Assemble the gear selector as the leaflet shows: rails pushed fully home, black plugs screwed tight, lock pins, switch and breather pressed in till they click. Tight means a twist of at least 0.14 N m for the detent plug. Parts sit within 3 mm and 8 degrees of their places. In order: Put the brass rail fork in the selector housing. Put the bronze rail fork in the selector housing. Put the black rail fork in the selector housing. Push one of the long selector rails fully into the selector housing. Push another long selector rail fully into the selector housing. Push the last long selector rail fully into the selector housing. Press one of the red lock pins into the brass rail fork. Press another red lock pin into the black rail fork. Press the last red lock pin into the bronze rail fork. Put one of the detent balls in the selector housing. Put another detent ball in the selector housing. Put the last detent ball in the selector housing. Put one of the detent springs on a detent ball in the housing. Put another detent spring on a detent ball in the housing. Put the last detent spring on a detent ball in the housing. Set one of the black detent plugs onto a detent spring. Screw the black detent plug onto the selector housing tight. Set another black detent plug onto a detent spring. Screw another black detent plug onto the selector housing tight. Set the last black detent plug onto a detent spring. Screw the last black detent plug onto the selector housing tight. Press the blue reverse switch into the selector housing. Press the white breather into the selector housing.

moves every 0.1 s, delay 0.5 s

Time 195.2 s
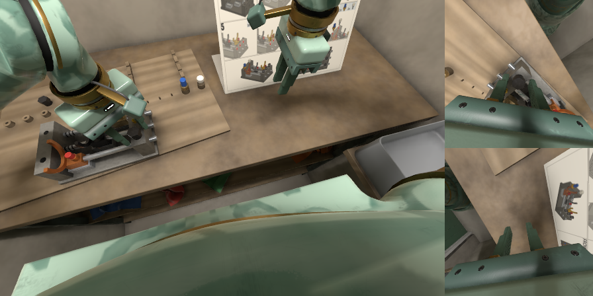C566 R536575324499600500485500599030e607520309 L452582294499600501439501420042e390554269

L449495522500445500500
L448496522500444500500
L448498522501443500500
L448498523501443500500
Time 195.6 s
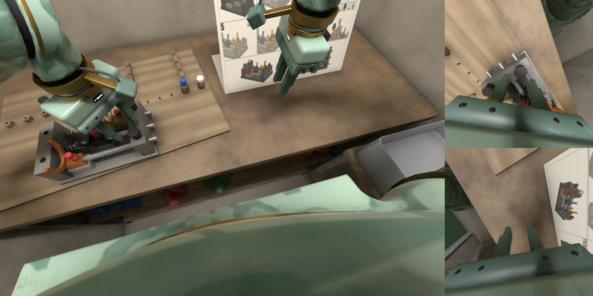C566 R536575324499600500485500599030e607520309 L445579296499600501462501407042e387550266

L448499523500443500500
L448500523500444500500
L449502523501444501500
L449504523501444501500
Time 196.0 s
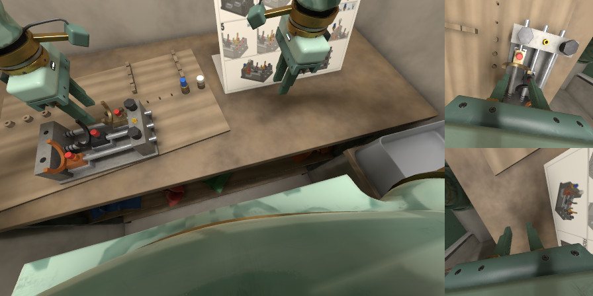C566 R536575324499600500485500599030e607520309 L423577306500600500544500410042e378544256

L449506523500443500500
L450510523500443500500
L453517522501445501500
L458523520501447501500
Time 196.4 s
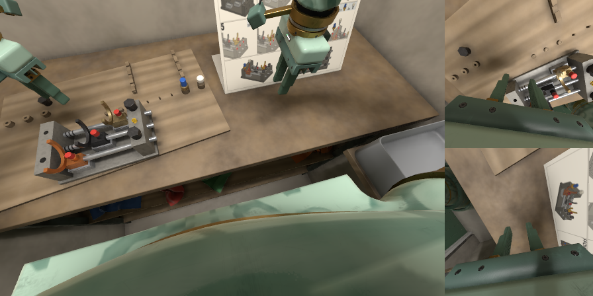C566 R536575324499600500485500599030e607520309 L400577316501600500597499476042e374539251

L472527514500456501500
L486525507500469501500
L496514503501484501500
L500505501501495501500
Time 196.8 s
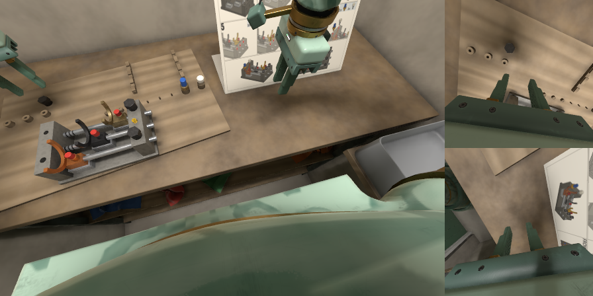C566 R536575324499600500485500599030e607520309 L378581326501600500581499559042e376537254

hold
hold
hold
L500499499
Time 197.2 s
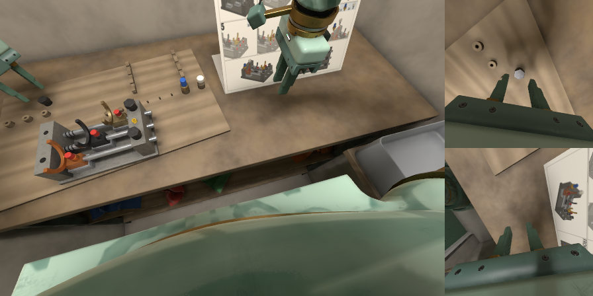C566 R536575324499600500485500599030e607520309 L367591331501600500534499594042e379540259

L500503499
L501510500500499500500
L500515500
L500517500499499500500
L500513500499499500500
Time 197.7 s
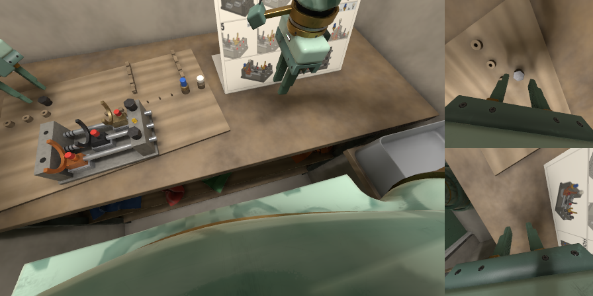C566 R536575324499600500485500599030e607520309 L367592331500600501533499594042e379541259

hold
hold
L501499499
hold
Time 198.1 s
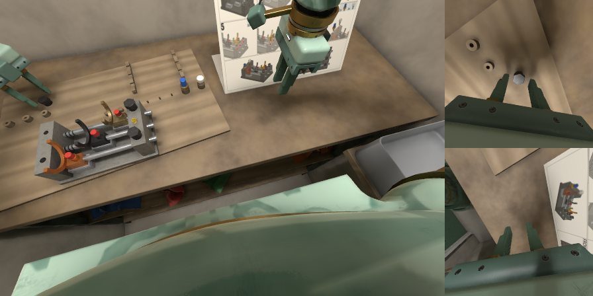C566 R536575324499600500485500599030e607520309 L367597331500600501532499595042e380543259

hold
L500500499500500500460
hold
hold
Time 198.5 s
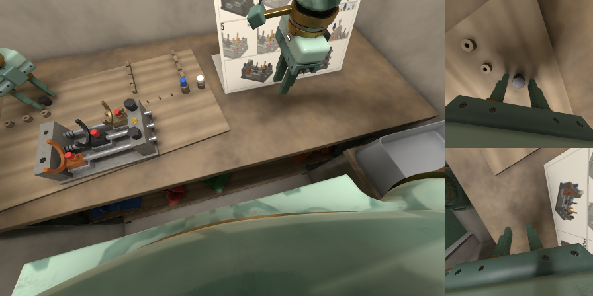C566 R536575324499600500485500599030e607520309 L367599331500600500531500595042e380544260

L500499500
L501493500500495500500
L502483499501487500500
L509471496501475500500
L521462492500461500500
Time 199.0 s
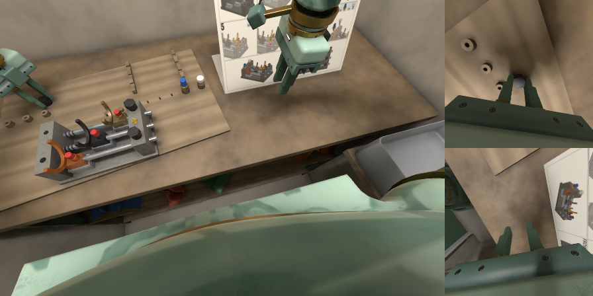C566 R536575324499600500485500599030e607520309 L367599331500600500531500595023e380544260

L534462488499452500500
L543469485500449499500
L549477483500448499500
L552483481499447498500
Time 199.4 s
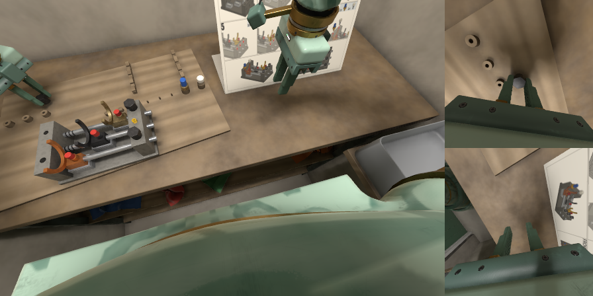C566 R536575324499600500485500599030e607520309 L367596331500600501522499598023e380543259

L553488481499447498500e500477497
L554491481500448499500e502476499
L555494480500448499500
L554496480500448499500
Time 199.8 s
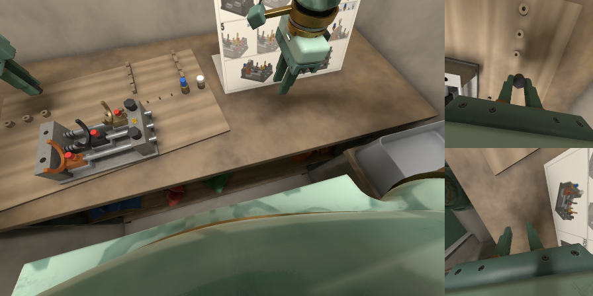C566 R536575324499600500485500599030e607520309 L380581327499600502457498590023e376534254

L554497481500448499500
L554499480500448499500
L554500480500448499500
L554502481500449498500
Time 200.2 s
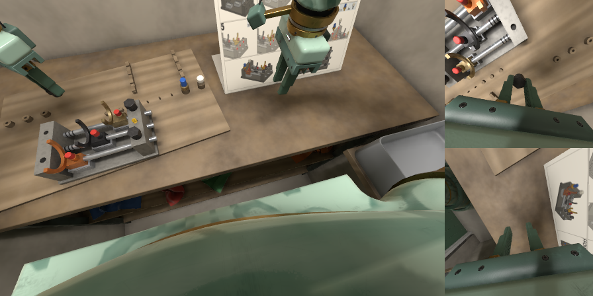C566 R536575324499600500485500599030e607520309 L403576319499600502405499531023e375524252

L546504483500455498500
L533507487500466499500
L520506492500479499500
L509503497500491500500
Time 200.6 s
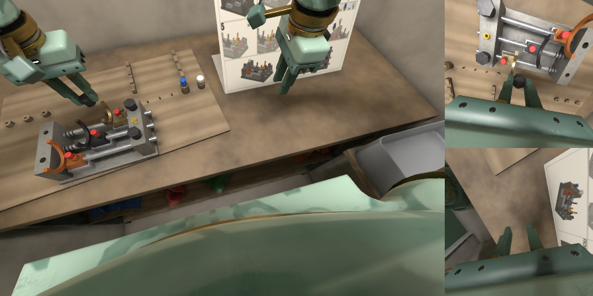C566 R536575324499600500485500599030e607520309 L427575310498600501411499454023e380514256

L502500500500498500500
L500499500
hold
L500500500
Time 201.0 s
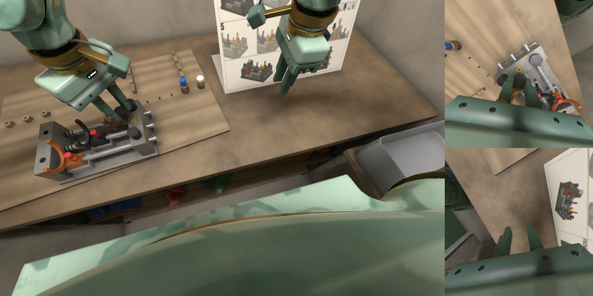C566 R536575324499600500485500599030e607520309 L446577304499600500457500409023e389505263

L499502501
L499504501
L500504500
L501503499
